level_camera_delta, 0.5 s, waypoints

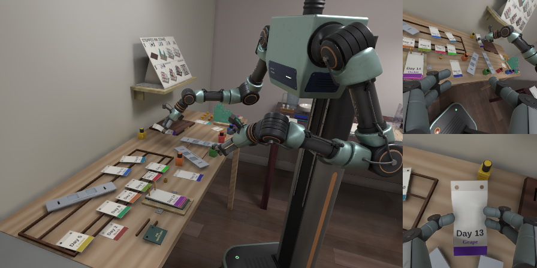R -180 532 1307, -56 83 5, 2 -5 100, 47, tips 0 -34 132, 12 29 130, -12 32 131. L 102 365 831, -47 49 73, 58 -46 68, 67, tips 0 43 142, 12 -41 143, -12 -41 143. Base. Camera 615, 2 39 92, 100 -5 0

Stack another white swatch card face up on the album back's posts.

R501499500500500500497t500502500i500500500m500498499 L501500500500500500501t500500500i500500500m500500500 B478637575
